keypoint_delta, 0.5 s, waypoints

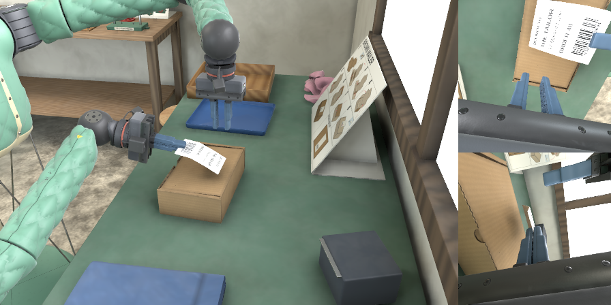R -120 516 913, 98 17 -14, 17 -99 -3, 0. L -22 484 967, 0 100 0, -97 0 25, 19. Base. Camera 650, 0 51 86, 100 1 0

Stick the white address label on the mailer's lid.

R498534500498505499500496498 L484525445 B500500500
